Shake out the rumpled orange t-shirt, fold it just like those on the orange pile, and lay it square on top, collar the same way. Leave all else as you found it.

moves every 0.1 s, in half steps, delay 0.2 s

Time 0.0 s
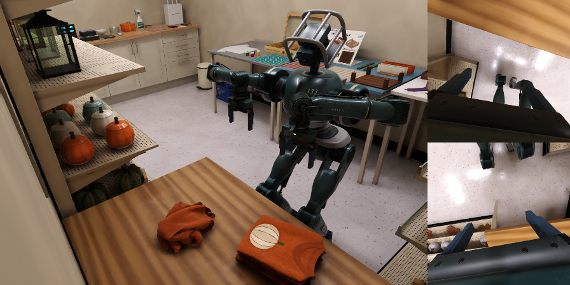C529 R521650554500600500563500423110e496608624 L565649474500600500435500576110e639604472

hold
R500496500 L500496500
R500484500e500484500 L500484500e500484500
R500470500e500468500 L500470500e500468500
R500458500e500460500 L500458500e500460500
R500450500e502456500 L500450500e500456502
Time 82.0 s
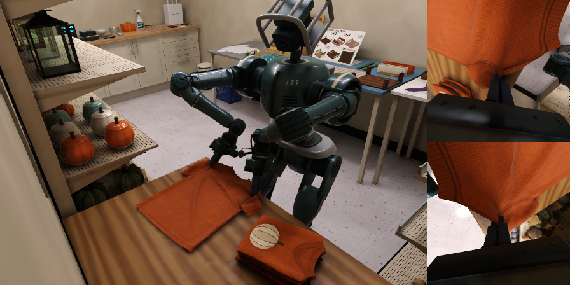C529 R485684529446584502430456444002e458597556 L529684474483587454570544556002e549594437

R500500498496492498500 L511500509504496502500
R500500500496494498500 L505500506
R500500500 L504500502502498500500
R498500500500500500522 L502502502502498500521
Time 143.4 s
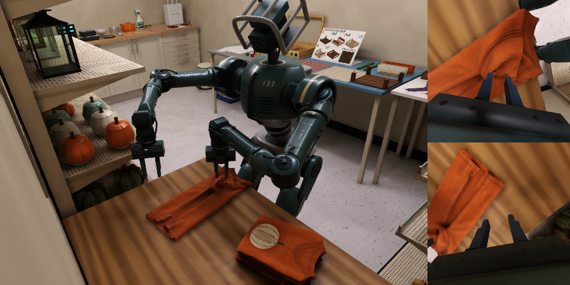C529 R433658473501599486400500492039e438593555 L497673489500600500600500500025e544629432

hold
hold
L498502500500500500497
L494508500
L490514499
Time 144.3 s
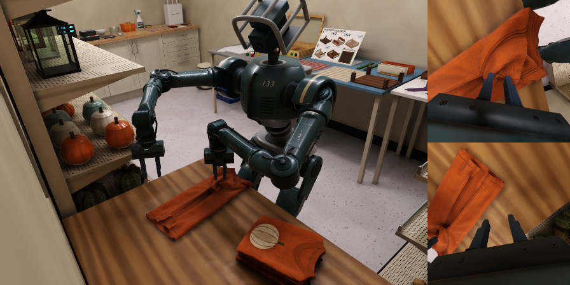C529 R433658473501599486400500492039e438593555 L495677489499600500600501500022e544631433

L498522500
L500516500
L500512500
hold
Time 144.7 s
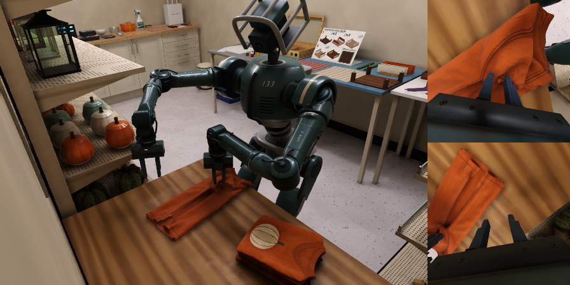C529 R433658473501599486400500492039e438593555 L495682489500600500600500500022e545632433

hold
L500500500500500500490
L500500500500500500490
L498500500500500500490
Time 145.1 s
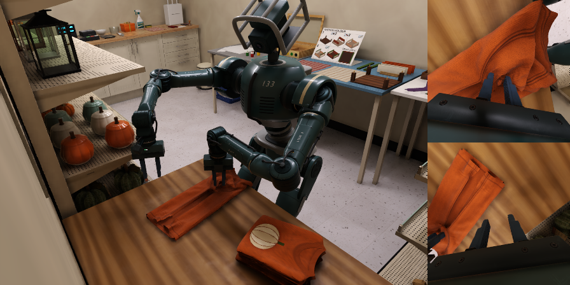C529 R433658473501599486400500492039e438593555 L495683489499600500600501500022e545633433

L500500500500500500493
L500500500500500500494
L500500500500500500495
hold
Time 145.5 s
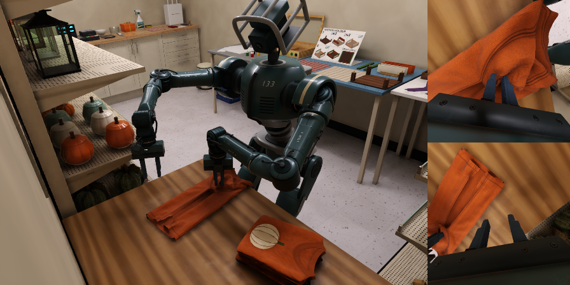C529 R433658473501599486400500492039e438593555 L495683489499600500600501500004e545633433

hold
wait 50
L500498496
L500498494
L503496490
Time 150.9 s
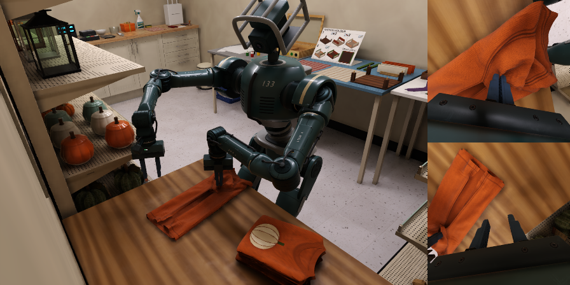C529 R433658473501599486400500492039e438593555 L495683488499600500600501500003e545633433

L503494488
L503494486
L503494486500500498500
L503494486
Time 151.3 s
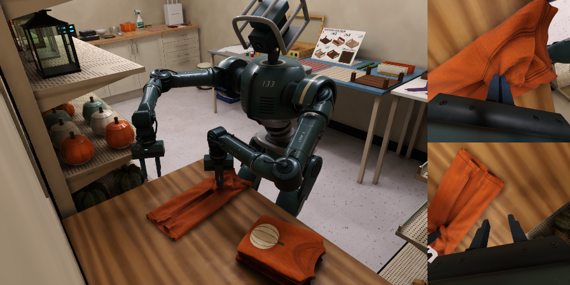C529 R433658473501599486400500492039e438593555 L495681486500600500600500500003e547632432

L503498486
L505500484
L505502486
L503502490
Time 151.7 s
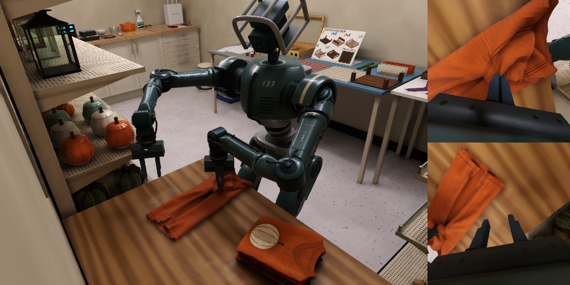C529 R433658473501599486400500492039e438593555 L496681483500600500600500500003e549631430

L500502494500500500519
L500502496
hold
hold
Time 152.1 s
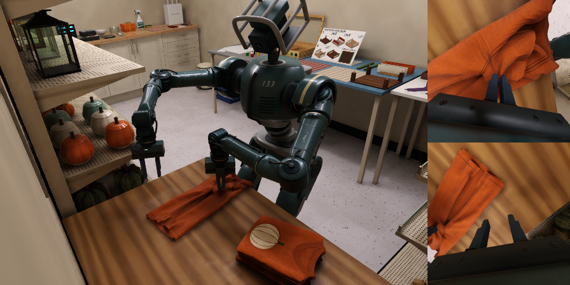C529 R433658473501599486400500492039e438593555 L497681481500600500600500500015e550631429

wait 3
L500496500
L500490500
L500480500
L500472500500500500504
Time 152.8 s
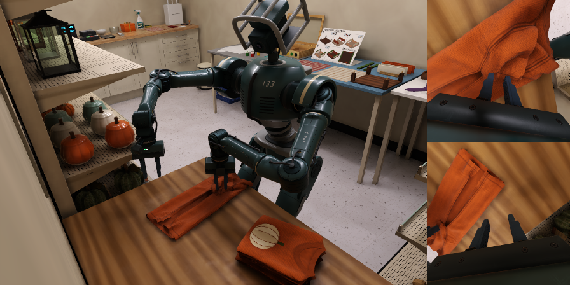C529 R433658473501599486400500492039e438593555 L497681481500600500600500500022e550631429

L500466500
L500466500
L500478500
hold
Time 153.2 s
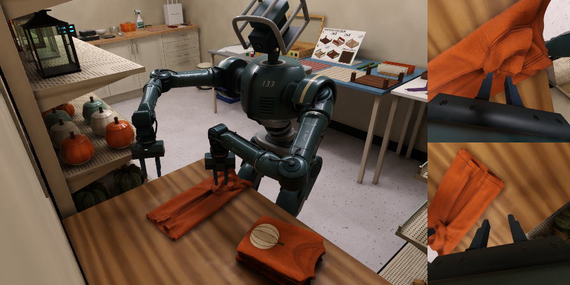C529 R433658473501599486400500492039e438593555 L496674481500600500600500500026e549628428

L500500500
hold
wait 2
R500502500502506500500 L498500496
R498502500502514498500 L495498490500496500500
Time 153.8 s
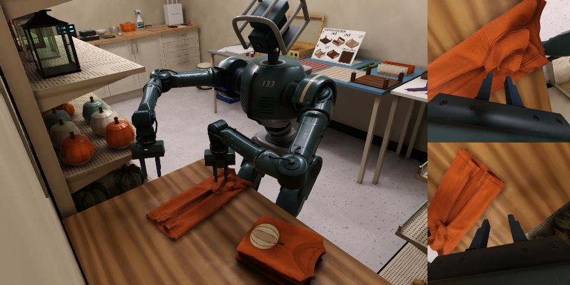C529 R433658473501599486400500492039e438593555 L497673481500600500600500500026e549627428

R498502498502522498500 L490494481500492500500
R498504498502528498500 L488494477500490500503
R498506498504532498500 L488494475500488500500
R498506498504536498500 L486492473500486500503
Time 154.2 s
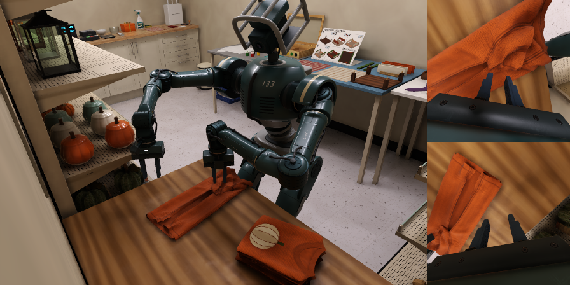C529 R433659473500599488400501508039e438593554 L495672478500600500600500505026e549626427

R498504498504536498500 L484492471500488500500
R498504500504536498500 L484492471500488500500
R498506500504536498500 L484492471500488502500
R498506498504534498500 L486494471498488500503
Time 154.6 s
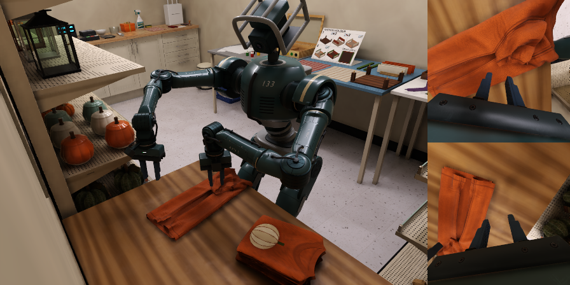C529 R432660473499600491406502535039e439593552 L491670471500600500599500515029e550625426

R498506498504536496500 L486494471498486500500
R498506498504536496500 L484492473500486500500
R498504498504536498500 L484492473500488500500
R498504498504536498500 L484492471500488500500
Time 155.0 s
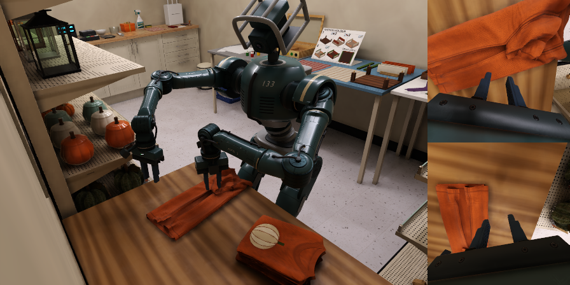C529 R432661473499600494420502559039e440593549 L488668465500600500597500525032e551624425

R498506498504536498500 L484492471500488502500
R498506498504536498500 L484494471500486502503
R498506498504534498500 L484496473500486500500
R498508496504534498500 L482496472500488500500
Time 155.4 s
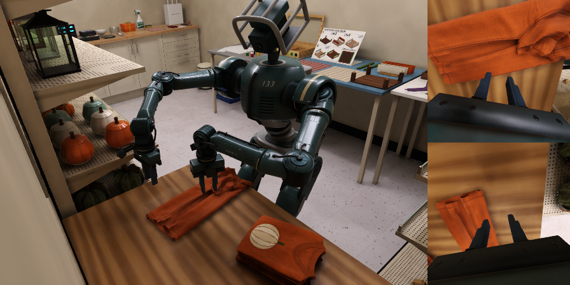C529 R431662472499600498442501582039e441594546 L484667457500600500593500536035e551622425

R501508492502536496500 L480498474500488500500
R501510488502536494500 L478500474502488502500
R501512484500536494500 L474504474504490504500
R504512480499536494500 L472508474506490504503
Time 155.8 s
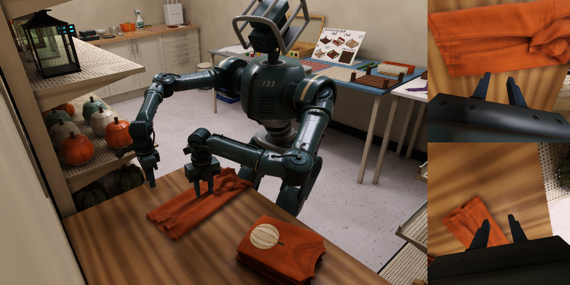C529 R431664470502600500467501594039e443595543 L480666451499600501590501544035e550622425

R502512478499534494500 L472510476506490502500
R502514478499534494500 L470510477504490502500
R502514476499536494500 L470512477504490504500
R502514476499536494500 L470512475506490504500
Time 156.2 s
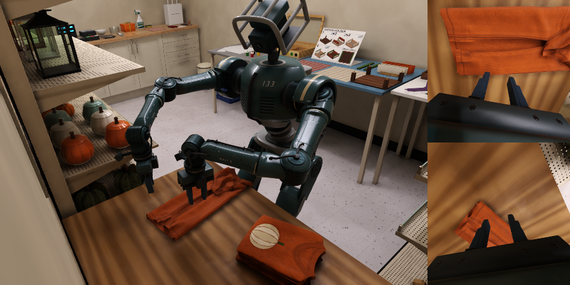C529 R432667466506600498490502599039e445598539 L474668446497600504586500550038e548622427

R502514476499536494500 L470512473506490504500
R502512476499536494500 L468510475504490504500
R502514476500536494500 L468510477504490504500
R502516476500534494500 L470510475506490504500
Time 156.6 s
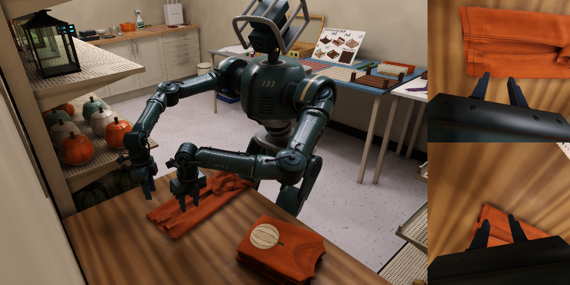C529 R432670460511599495522503597039e448602534 L466671440493599508582501558038e545623429

R502514476499534494500 L470512475506490504500
R502514476499536494500 L468512475504490504500
R500514476499536494500 L468512477504490504500
R502514474499536494500 L470510475506490504500
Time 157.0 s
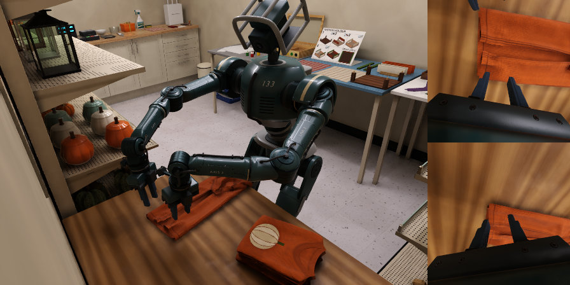C529 R433673455513599491548502588039e452605529 L460674435489599511577501564038e541623431

R502512476499532494500 L472510478504492502500
R500510480498530496500 L474508480504492502500
R499510486500524496500 L479506484504494502500
R501508490500516498500 L487506489502496502500
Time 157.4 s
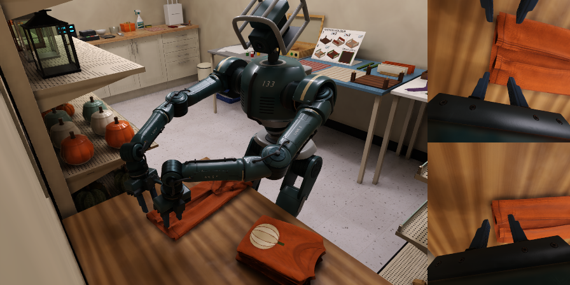C529 R433676450515598486568500573039e457609524 L454676430487598515573500569038e535622436

L492502495
R498500498 L498500498
hold
R502500500
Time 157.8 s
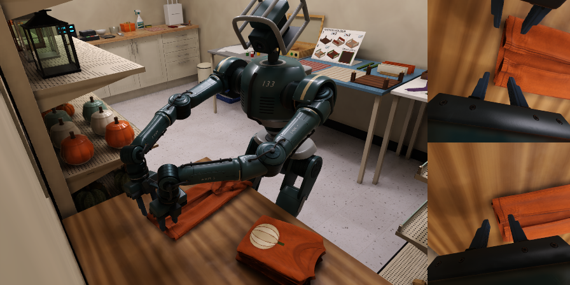C529 R433677449514598486571500570039e460610522 L452676429486598515572500569038e533621437

hold
hold
R500504500 L500504500500498500500
R500508500 L500508500
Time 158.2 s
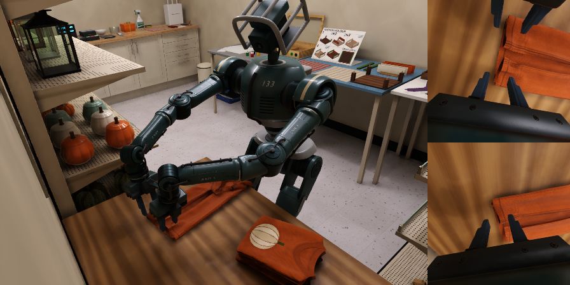C529 R433677449514598486571500570039e460610522 L452676429486598515572500569038e533621437

R500514502 L502514500
R500518502 L504518500
R500520502 L504522500
R502522502498500500500 L504522500
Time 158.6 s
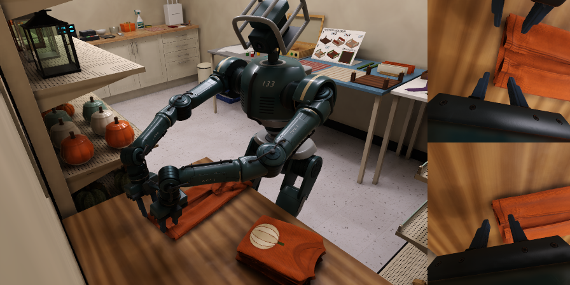C529 R433680449515598486571500570039e460611522 L453680429486598515571500570038e534623437

R500522502 L502522500500498500500
R500520502 L500520498
R502516498 L500516500
R500510500 L500510500
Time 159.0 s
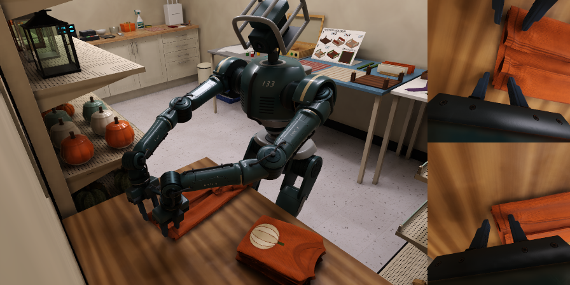C529 R433685450515598485571500570039e461614522 L453685429485598515571500571038e534625438

R500504500
L500502500
hold
hold
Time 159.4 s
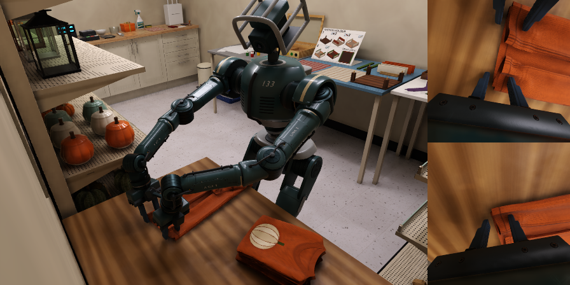C529 R433686450515598485571500570039e462615521 L453686429485598514571500571038e534626438

hold
R500502500 L500502502
R500506498 L498506502
R502508498 L498508502
R502508498 L500508500
R500508500 L500508500
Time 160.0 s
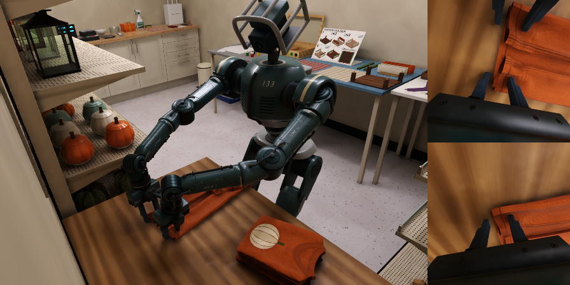C529 R433687449515598485571500570039e464616520 L453687429485598515571500571038e534626439

R500508500 L498510502
R500508498
R502508498500500500494 L500508502500500500495
R504508500 L502510502
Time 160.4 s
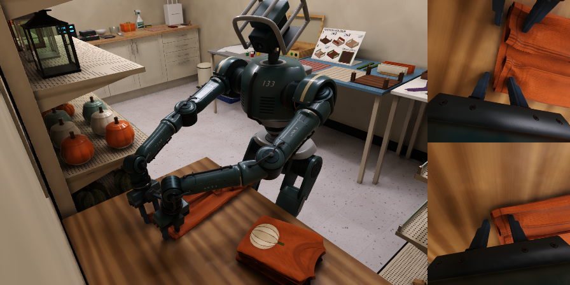C529 R433687449514598485571500570039e466616518 L453687429485598514571500571038e533626439

R504508504500500500491 L504510502500500500493
R504508504 L506510504
R504508504500502500493 L506510502500500500493
R505510506 L506510504
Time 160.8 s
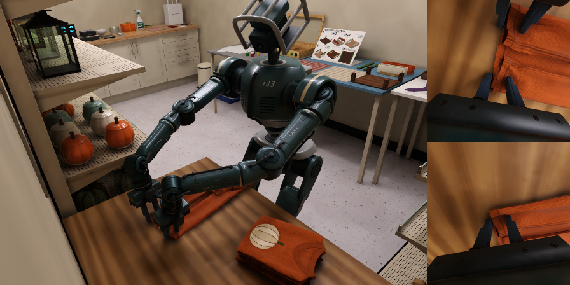C529 R434687450515598485571500570027e461615522 L454687430485598515571500571026e534627439

R503510506500500500493 L506510504500500500494
R505508506 L508510505
R504508504500500500493 L506510504500500500493
R505510506500500500493 L507510507500500500493
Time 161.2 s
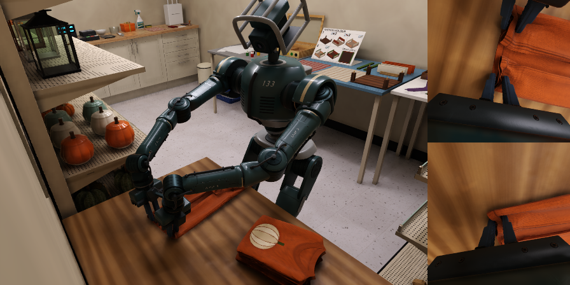C529 R435687451514598485572500570014e457614525 L455687431485598515571500570014e536628437

R505508508 L510510505
R505508506
L504512502
R502510502
